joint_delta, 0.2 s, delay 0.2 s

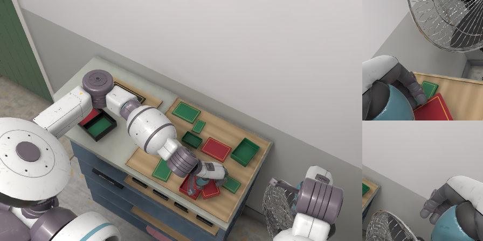R joints 46 95 18 103 94 -88 14, 565 -591 1317, 0 0 -100, 100 0 0, 76, tips 22 10 153, 30 107 155, 6 106 155. L joints 114 6 -92 107 50 -77 70, 594 -291 961, 3 3 -100, -82 57 0, 49, tips 21 -23 153, 30 -90 154, 6 -94 155. Torso joints 428. Base. Camera 6 -549 2267, 47 33 -81, 61 -79 3

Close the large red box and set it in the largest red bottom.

R499500499500499500500501t500500500i500500500m500500500 L504560497519565625312485t502486498i500508499m500506498 B500500500
